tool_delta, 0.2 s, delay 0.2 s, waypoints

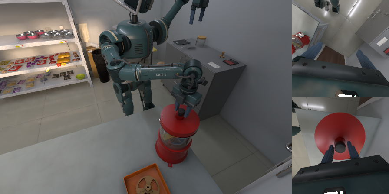R 168 446 412, 0 100 -1, 67 -1 -74, 42. L 325 197 972, 0 100 0, 70 0 72, 110. Base. Camera 775, 1 66 75, 100 -1 0

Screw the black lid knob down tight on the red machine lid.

R499500502500501401500 L500500501 B500500500
